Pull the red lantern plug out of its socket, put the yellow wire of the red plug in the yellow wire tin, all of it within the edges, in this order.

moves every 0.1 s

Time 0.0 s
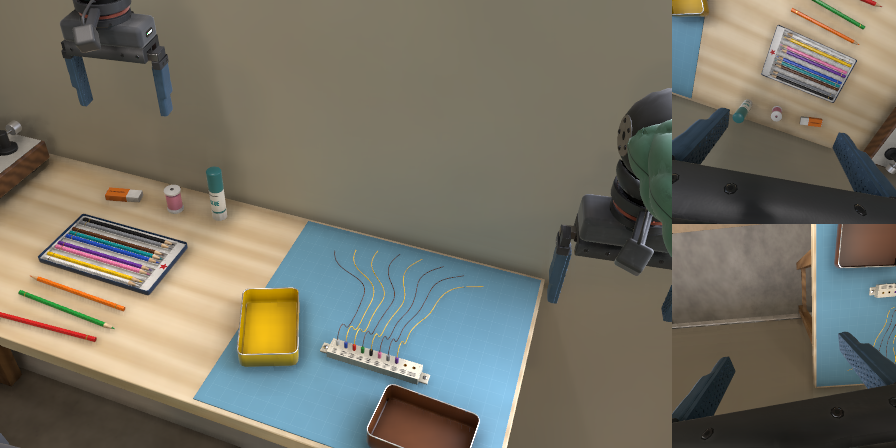C541 R572642384500600500402500522110e550576259 L423628463500600500402500522110e298593464

R499500499500500500460 L499500499
R494502501500497500460
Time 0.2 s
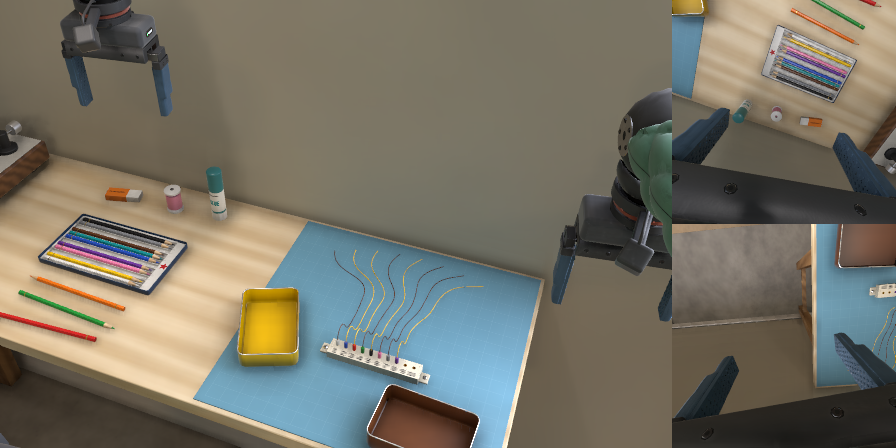C541 R571642384500600500402500522091e550576259 L423628463500600500402500522110e298592464

R488504503500494500460
R480507505500489500462
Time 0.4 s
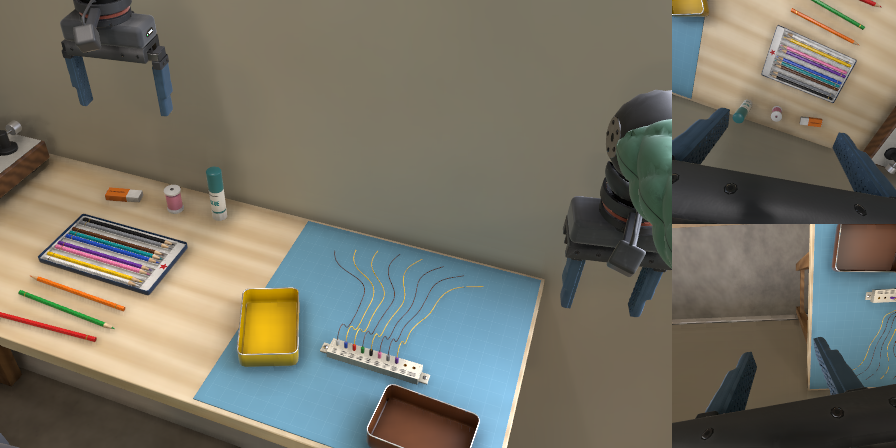C541 R568644385500600500401500516051e551577260 L423628463500600500402500522110e298592464

R472510507500484500500
R468513508500482500500
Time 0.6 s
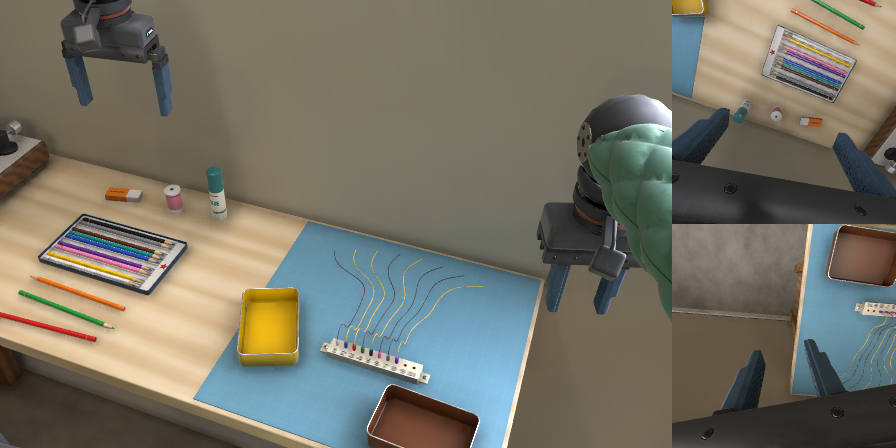C541 R562646387500600500400500503042e552579261 L423628463500600500402500522110e298592464

R468513508500482500500
R467513508501481500500
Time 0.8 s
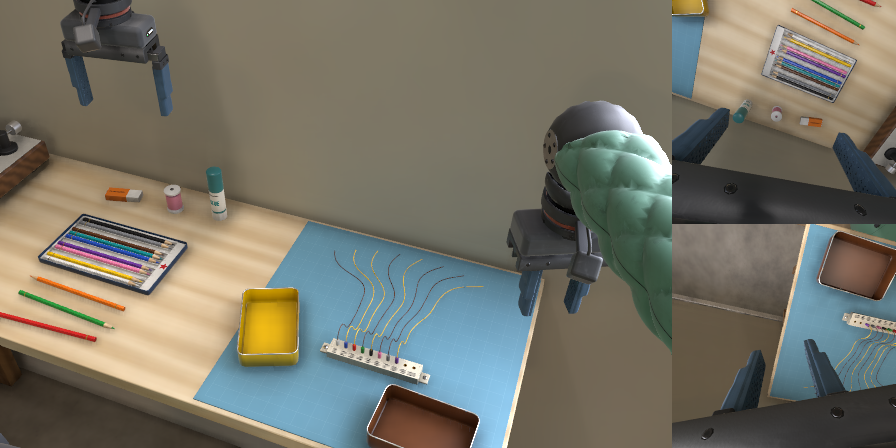C541 R555649389500600500401500488042e555582262 L423628463500600500402500522110e299592464

R467513509501481500500
R467512509500482500500e514514517
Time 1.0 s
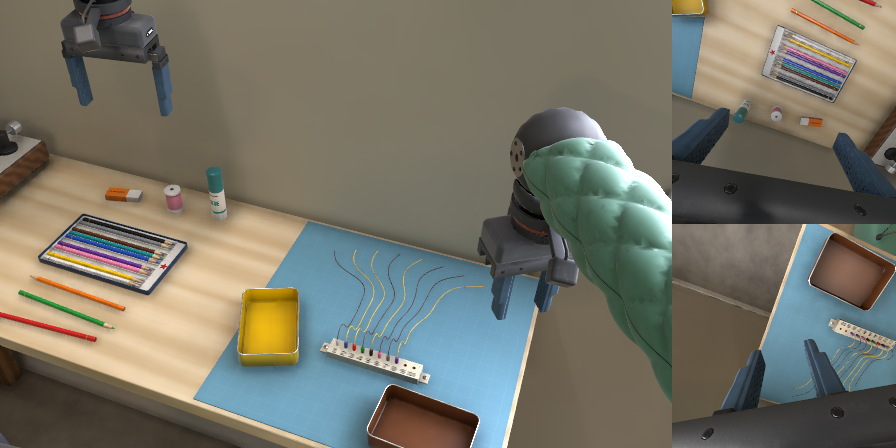C541 R548652391500600500403500474042e557586264 L423628463500600500402500522110e299592464

R467513509500482500500
R468512508500481500500
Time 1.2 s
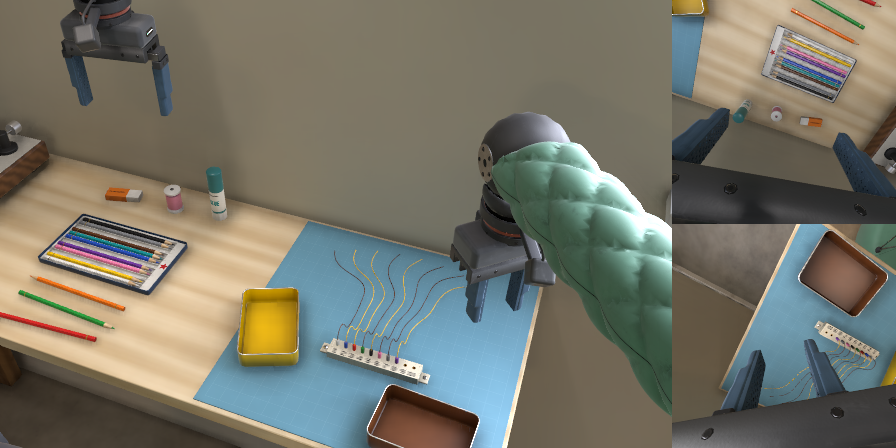C541 R541654393501600500408501461042e560588268 L423628463500600500402500522110e299592464

R467513508500481501500
R467513508500481501500
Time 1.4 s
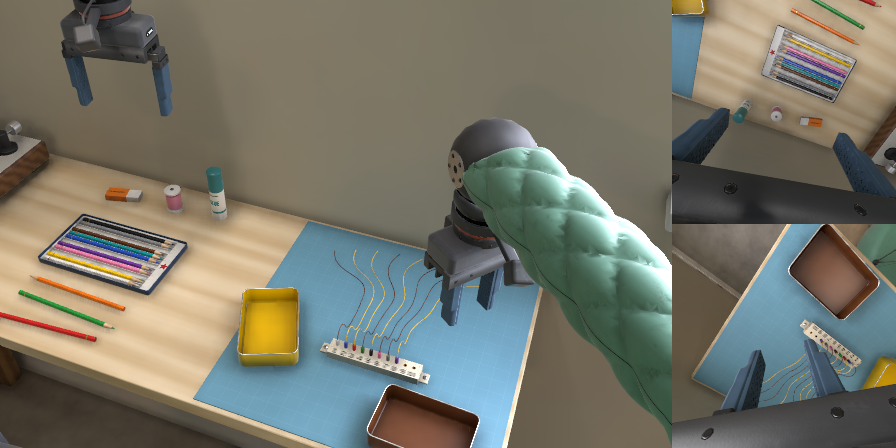C541 R534657395500600500414500448042e563593271 L423628463500600500402500522110e299592464

R468513509500482500500
R468513509500482500500
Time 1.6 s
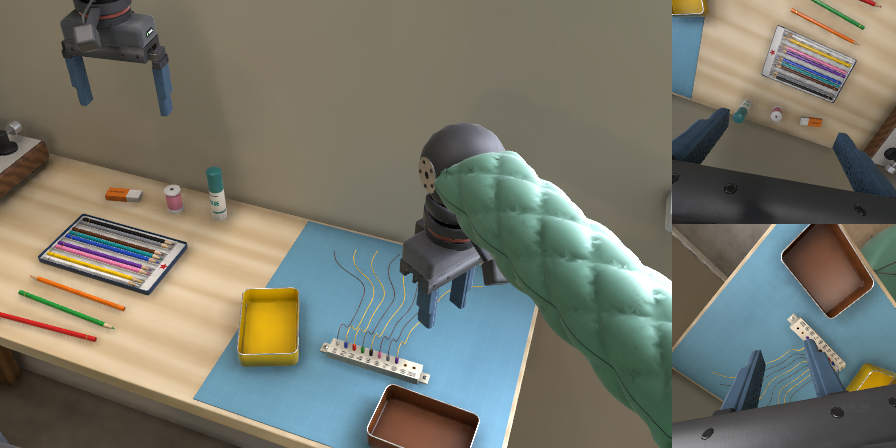C541 R527660397500600500422500437042e566598276 L423628463500600500402500522110e299592464

R470512508500483500500e516529527
R471511507500483501500e513525527
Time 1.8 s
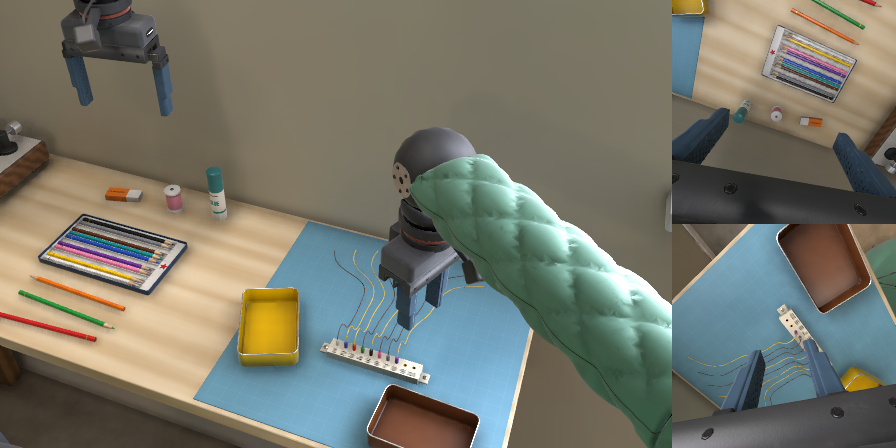C541 R521663399500600500432500427042e570604282 L423628463500600500402500522110e299592464

R474510505500485500500e507507524
R476509505501487500500e499482520
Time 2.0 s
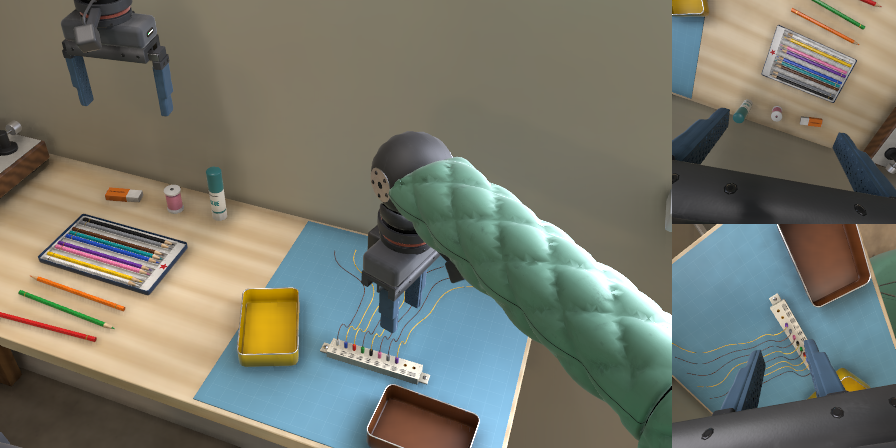C541 R516665400500600500440500420042e571607287 L423628463500600500402500522110e299592464

R474509506501486500500e492459521
R470511508500483501500e492460528
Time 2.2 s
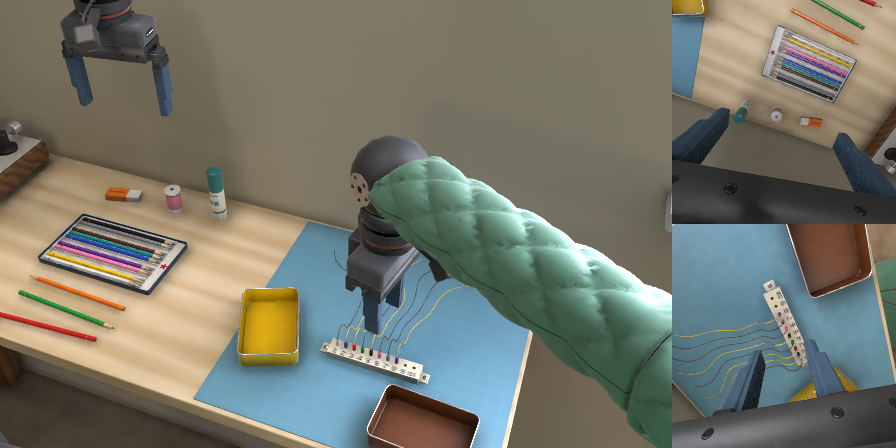C541 R510667402501600500450500414042e570598291 L423628463500600500402500522110e298592464

R472511508500484501500e493469530
R479509506500488501500e496481524
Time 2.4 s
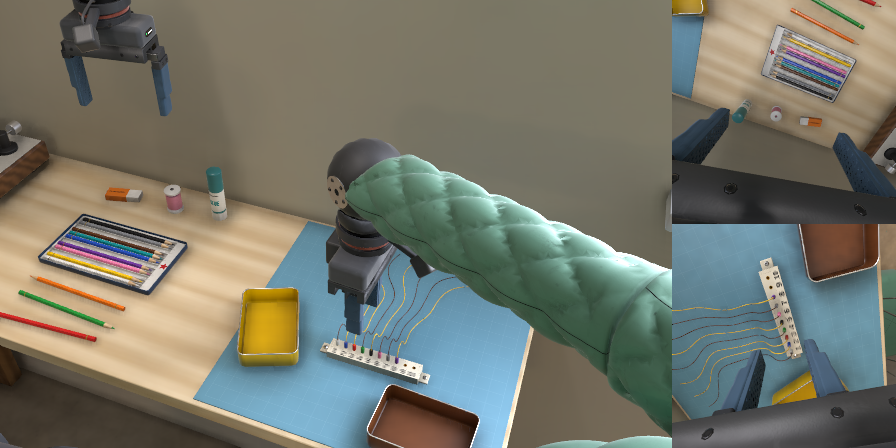C541 R504669404500600499460500408042e568591297 L423628464500600500402500522110e298592464

R487505502501493500500
R494502500501497500500
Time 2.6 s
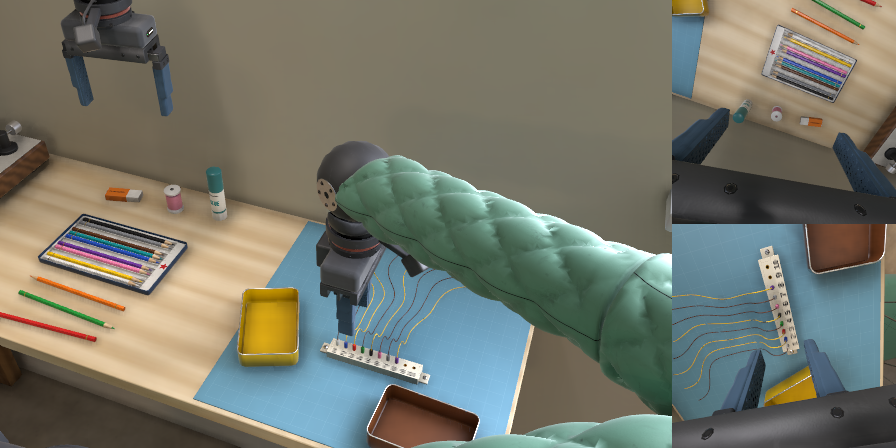C541 R502670404500600500464500407042e568589300 L423628463500600500402500522110e299592464

hold
hold
hold
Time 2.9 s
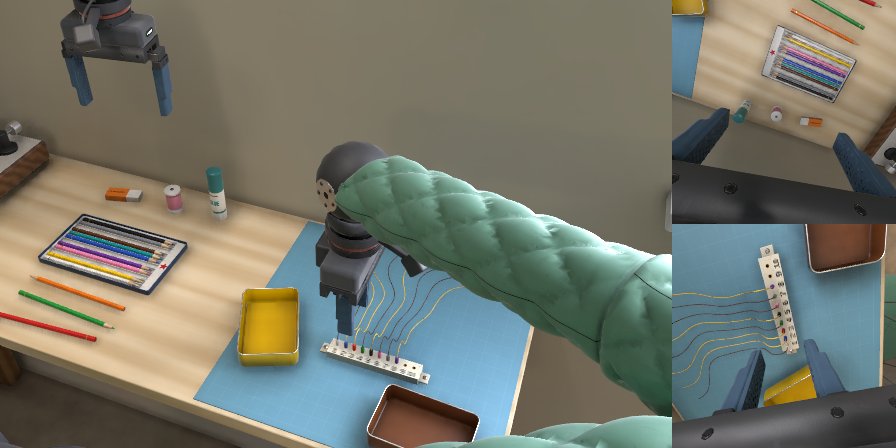C541 R502670404500600500464500407042e568589300 L423628463500600500402500522110e299592464

hold
R499500499
hold
R499500498
hold
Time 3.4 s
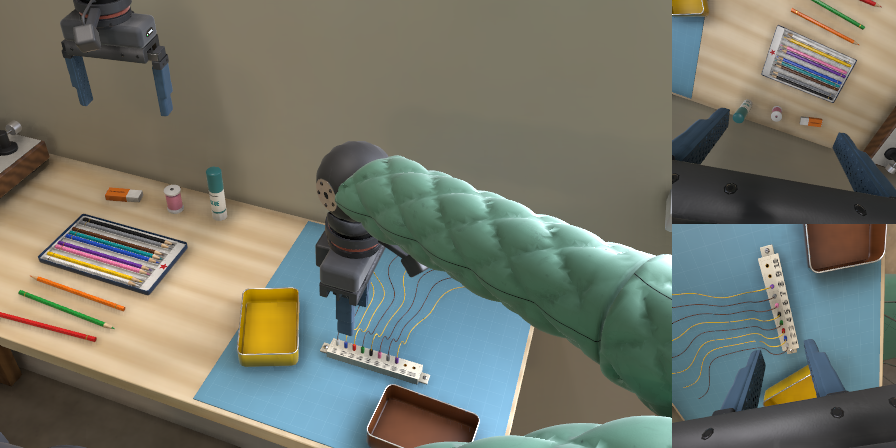C541 R502670404500600500464500407042e568589300 L423628463500600500402500522110e299592464

hold
R499501499500500500470
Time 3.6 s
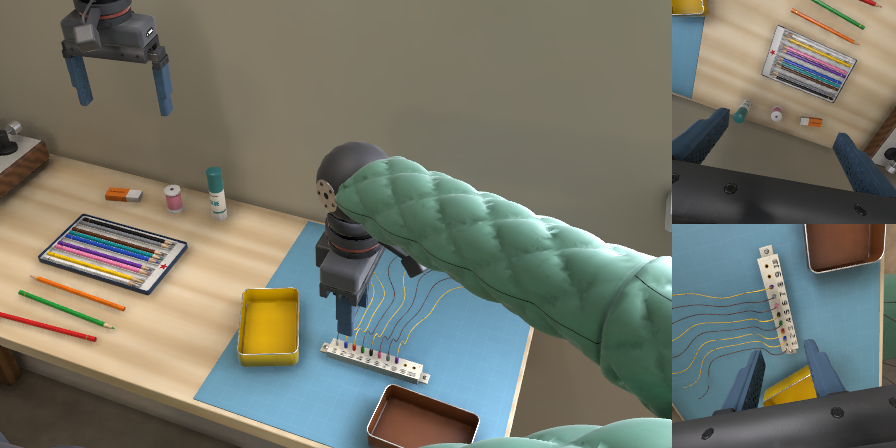C541 R502670404500600500464500407042e568590300 L423628463500600500402500522110e299592464

R500507500500499500500
R500513500
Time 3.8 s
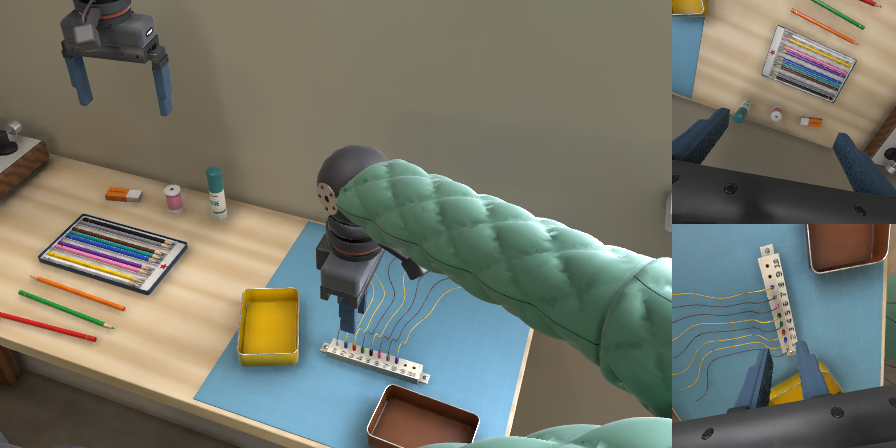C541 R502672404500600500465500406015e568590300 L423628463500600500402500522110e299592464

R500515499
R500515499
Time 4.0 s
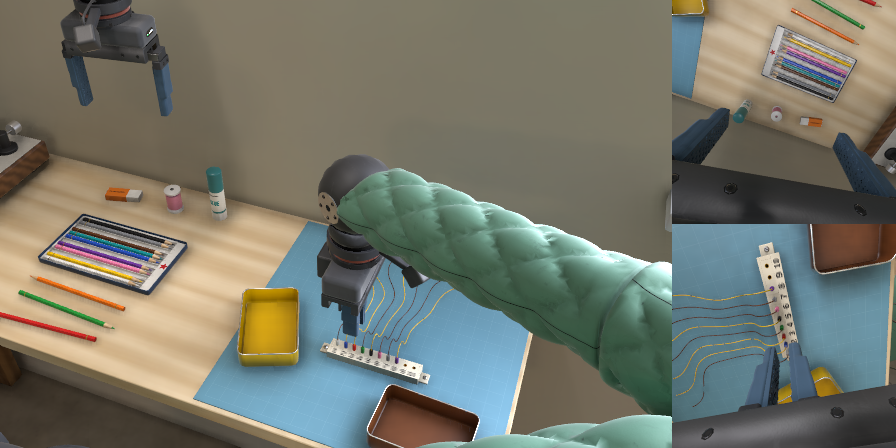C541 R502675404500600500465500406012e568591301 L423628463500600500402500522110e299592464

R500516499
R499516499
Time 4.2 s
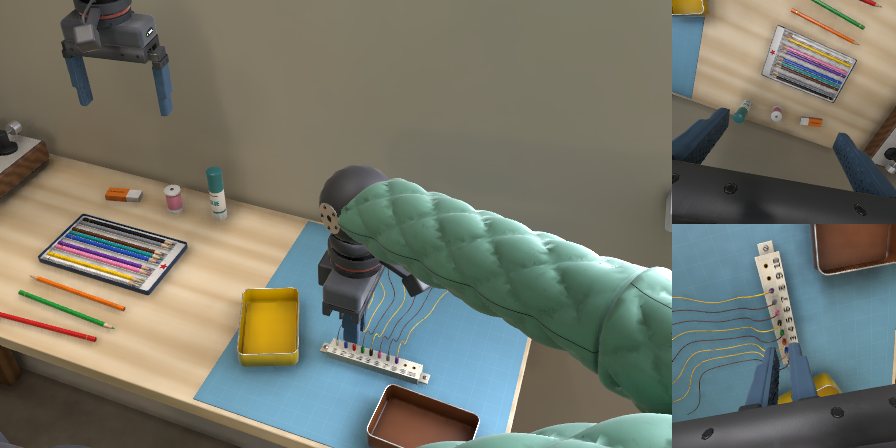C541 R502679404500600500465500406012e569592302 L423628463500600500402500522110e299592464

R499514499
R499513499
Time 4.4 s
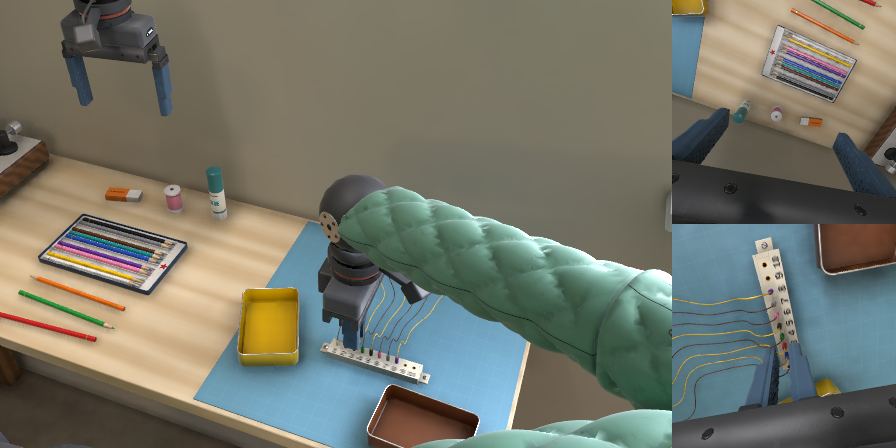C541 R502682404500600500465500406012e569592303 L423628463500600500402500522110e299592464

R499512499
R499510499
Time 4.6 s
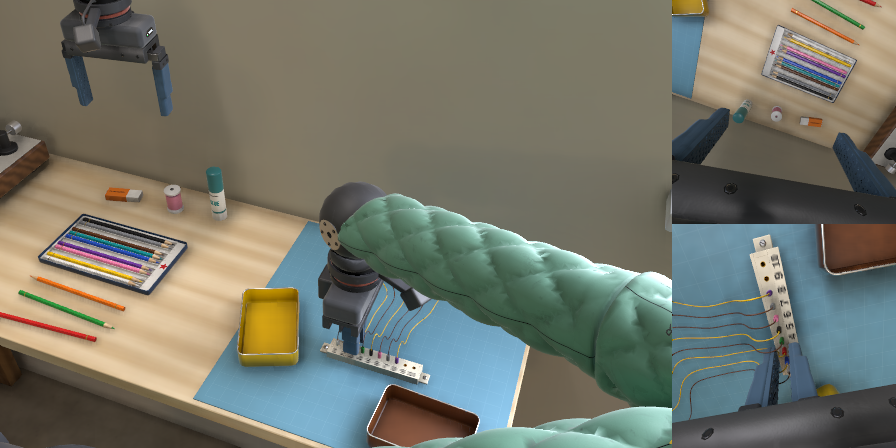C541 R502684404500600500465500406012e570593304 L423628463500600500402500522110e299592464

hold
R499502499
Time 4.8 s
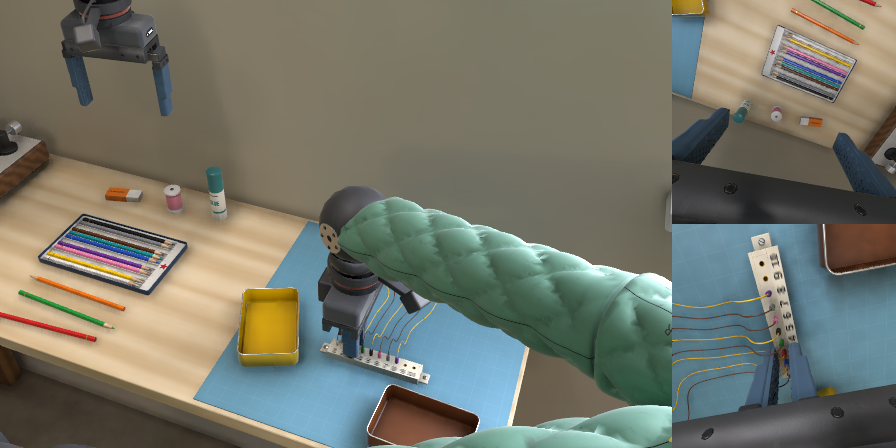C541 R502685404500600500465500406012e570593304 L423628463500600500402500522110e299592464

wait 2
R500500499
R500499499500500500497
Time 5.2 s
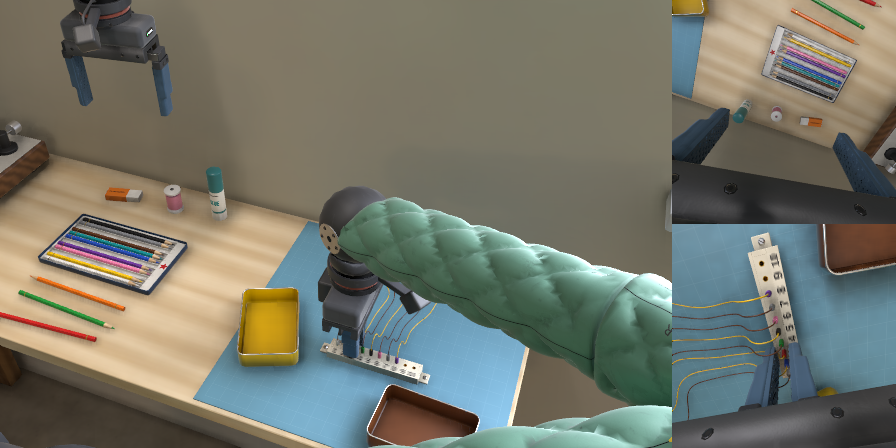C541 R502685404500600500465500406012e570593304 L423628463500600500402500522110e299592464

hold
hold
